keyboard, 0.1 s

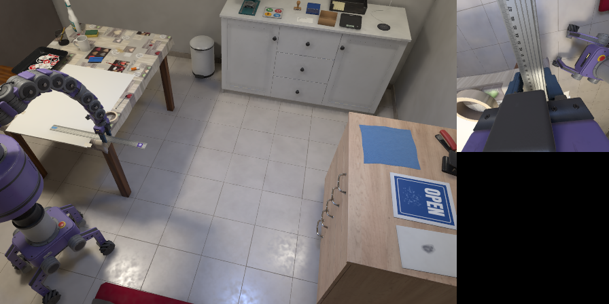R -715 1464 1330, 0 100 0, -24 0 -97, 46. Base. Camera 2233, 1 77 64, 100 -1 0

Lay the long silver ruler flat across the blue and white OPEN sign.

> r4 x21
